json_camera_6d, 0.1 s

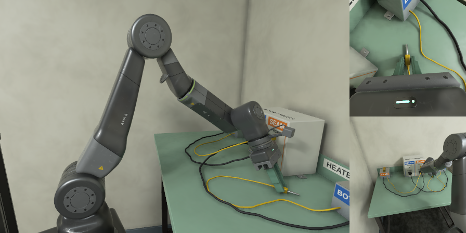R 309 203 600, 39 92 -10, -63 18 -76, 19. Camera 355, 0 -97 -24
{"arm": {"position": [0.309, 0.203, 0.600], "rotation": [0.675, -0.353, -0.648, -0.629, 0.183, -0.755], "gripper": 0.019}}

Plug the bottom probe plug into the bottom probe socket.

{"arm": {"position": [0.309, 0.202, 0.600], "rotation": [0.674, -0.353, -0.648, -0.630, 0.183, -0.755], "gripper": 0.000}}
